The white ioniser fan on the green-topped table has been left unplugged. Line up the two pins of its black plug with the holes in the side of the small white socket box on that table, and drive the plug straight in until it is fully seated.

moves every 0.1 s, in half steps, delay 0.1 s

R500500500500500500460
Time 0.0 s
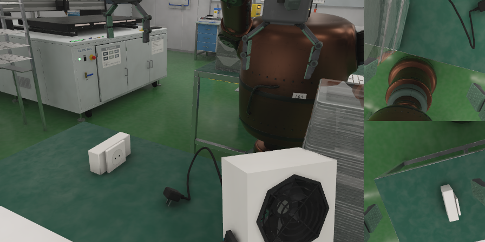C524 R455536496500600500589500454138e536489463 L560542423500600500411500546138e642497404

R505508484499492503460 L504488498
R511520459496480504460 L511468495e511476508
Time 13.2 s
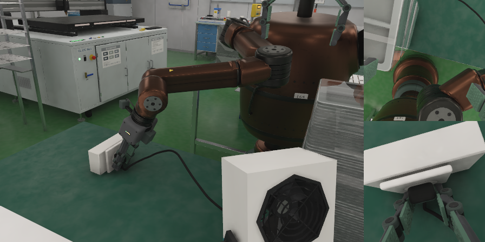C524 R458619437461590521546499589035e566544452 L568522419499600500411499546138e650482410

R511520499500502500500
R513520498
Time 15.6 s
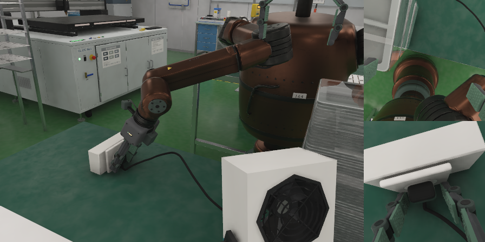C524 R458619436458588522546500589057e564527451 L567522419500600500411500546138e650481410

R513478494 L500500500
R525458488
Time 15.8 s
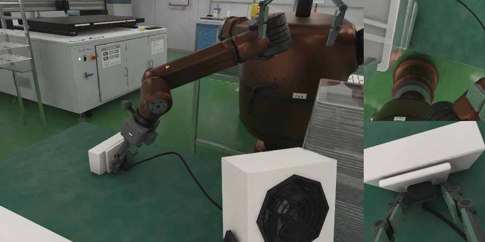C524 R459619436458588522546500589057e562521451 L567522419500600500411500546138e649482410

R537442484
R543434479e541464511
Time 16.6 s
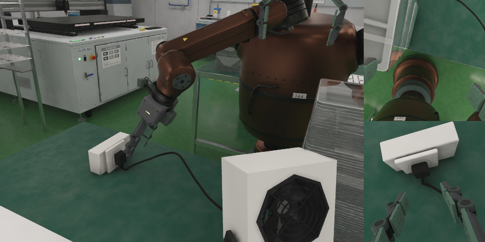C524 R472599430458588522546500589057e571505456 L567522419500600500411500546138e649482410

hold
hold
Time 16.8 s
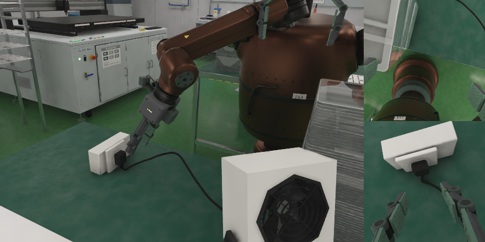C524 R473598429458588522546500589057e571503456 L567522419500600500411500546138e649482410

hold
hold
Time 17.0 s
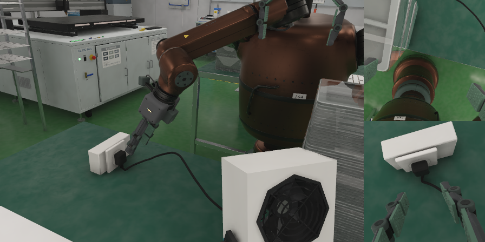C524 R472598429459588522546500589057e570503456 L567522419500600500411500546138e649482410

hold
hold
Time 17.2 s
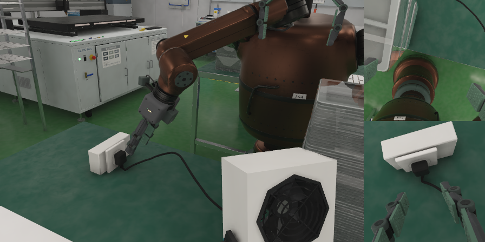C524 R472598429459588522546500589057e570503456 L567522419500600500411500546138e649482410

hold
hold
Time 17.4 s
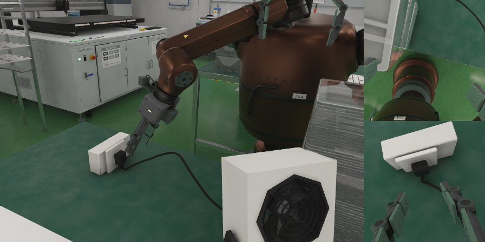C524 R472598429459588522546500589057e570503456 L567522419500600500411500546138e649482410

hold
hold
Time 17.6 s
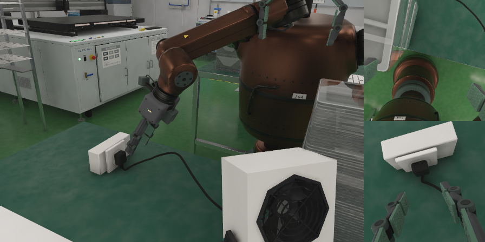C524 R472598429459588522546500589057e570503456 L567522419500600500411500546138e649482410

done
